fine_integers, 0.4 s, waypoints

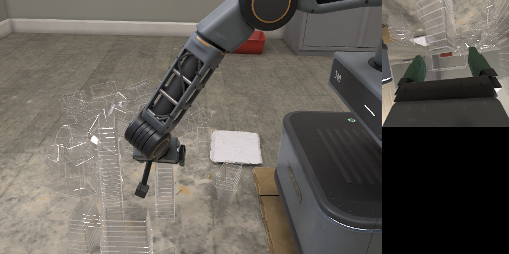R 561 -73 189, -8 -73 -68, 99 -11 0, 90. Camera 491 752 681, 0 -90 -44, -100 -1 2
56084,-7318,18930,18399,16462,-8118,9044

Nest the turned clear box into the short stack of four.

56082,-7306,19350,18380,16436,-8092,9400
